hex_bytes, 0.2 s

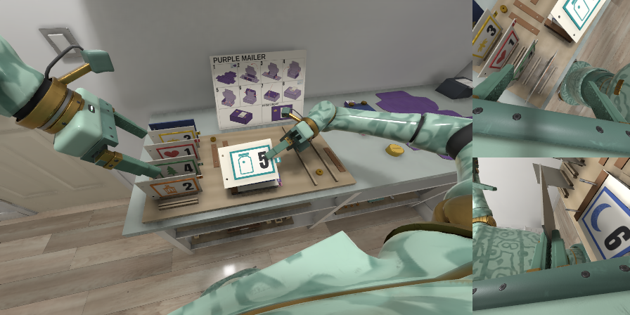R 96 357 295, -82 29 -49, 1 86 51, 4. L -183 237 210, 40 88 24, 51 0 -86, 110. Base. Head -21 51. Camera 504, 0 78 63, 100 0 0

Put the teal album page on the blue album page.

8208AC7599347D0B35FF4800800800800800800000800800800800800
